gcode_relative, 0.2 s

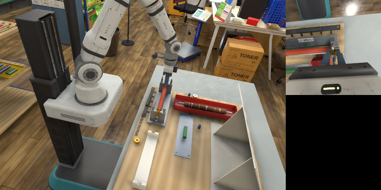R 412 233 104, 1 0 -100, 2 100 0, 21. Base. Camera 439 -695 733, -13 77 -63, 97 23 7

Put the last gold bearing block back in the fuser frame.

G91 G1 X0.2 Y0.2 Z-4.4 A0.0 B0.0 C0.0 S15.2
